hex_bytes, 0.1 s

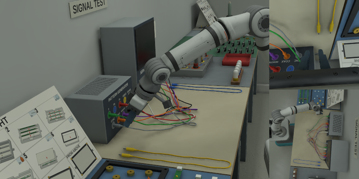R -58 525 1169, -48 86 17, -34 0 -94, 23. Camera 631, -2 33 94, 100 7 0

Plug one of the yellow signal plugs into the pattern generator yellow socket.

88483F89A7FA80E808CB5
